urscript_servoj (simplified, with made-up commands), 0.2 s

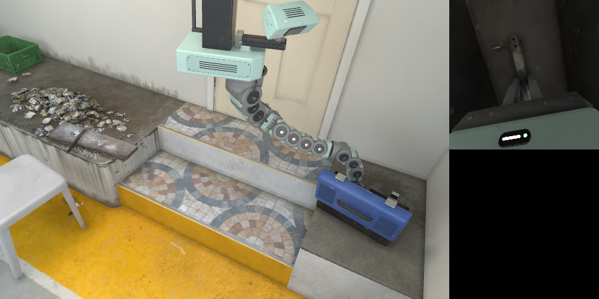R joints -42 17 21 6 22 -26 33, 720 61 444, 11 -5 -99, -48 -88 -1, 21. Torso joints 31. Base. Camera 228 -1157 1734, -12 76 -64, 98 19 4
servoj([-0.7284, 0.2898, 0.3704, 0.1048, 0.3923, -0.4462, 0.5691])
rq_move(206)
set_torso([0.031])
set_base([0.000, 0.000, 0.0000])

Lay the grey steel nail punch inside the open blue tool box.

servoj([-0.7303, 0.2885, 0.3716, 0.1064, 0.3947, -0.4470, 0.5713])
rq_move(166)
set_base([0.000, 0.000, 0.0001])
